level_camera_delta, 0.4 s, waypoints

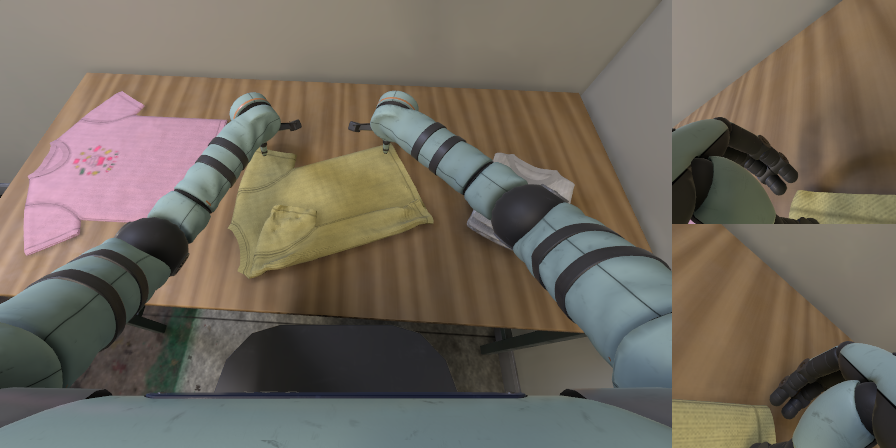R 132 578 537, 0 100 2, 36 -2 93, 30, tips 12 18 104, 18 61 105, 4 61 105. L -189 578 528, -2 100 2, 50 2 -87, 30, tips 13 -18 104, 17 -61 105, 4 -60 105. Base. Head 0 58. Camera 609, 0 88 47, 100 0 0

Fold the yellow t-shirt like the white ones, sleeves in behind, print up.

R499518501500501500501t500500500i500500500m500500500 L502517497500500500501t500500500i500499500m500500500
